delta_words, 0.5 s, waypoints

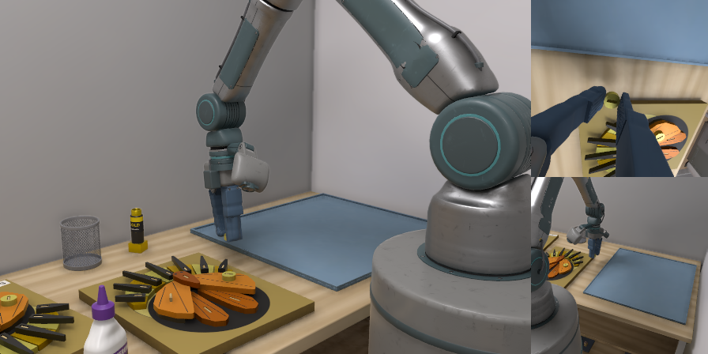R -66 401 1154, 9 99 -14, 52 -16 -84, 23. Base. Camera 472, 0 24 97, 100 0 0

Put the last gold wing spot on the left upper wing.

R left 66 up 10 near 186 tipnear 1 cw 15 close 6 B500500500
